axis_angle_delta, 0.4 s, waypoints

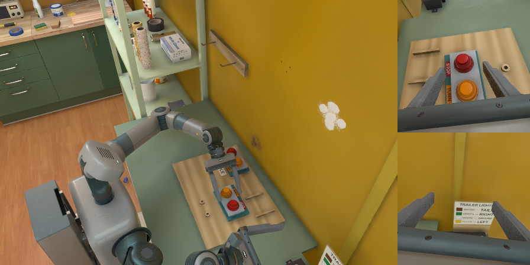R 421 -497 1230, 93 -22 -29, -25 -97 -5, 128. L 519 -79 930, -13 -69 -71, -98 18 0, 83. Base. Camera 27 -756 2064, 35 65 -68, 85 -52 -5

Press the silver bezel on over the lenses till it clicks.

right position: 0.0 -0.1 0.0; rotation: -0.68 -0.72 0.10 0.1
left position: 0.7 3.1 7.0; rotation: 0.65 -0.29 -0.71 0.6; gripper: 12.8
base: 0.0 0.1 0.0
